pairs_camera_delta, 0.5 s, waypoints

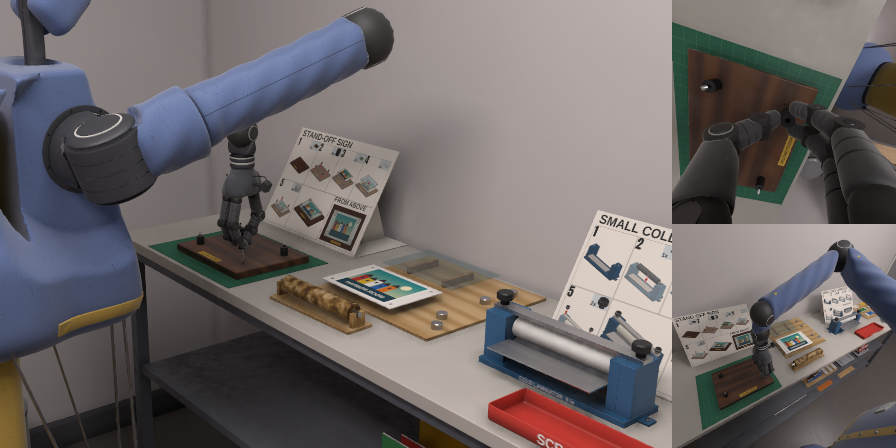R -226 33 2244, -2 96 29, -62 22 -76, 8, tips 0 -15 176, 15 16 178, -15 14 178. Camera 766, 1 -96 -29

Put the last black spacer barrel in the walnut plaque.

position x=+0 y=+12 z=+4 rotation rx=+0.0 ry=+0.3 rz=+0.0 grip=-8 thumb thumb_x=+0 thumb_y=+4 thumb_z=-2 index index_x=+0 index_y=-3 index_z=-1 middle middle_x=+0 middle_y=-4 middle_z=-1
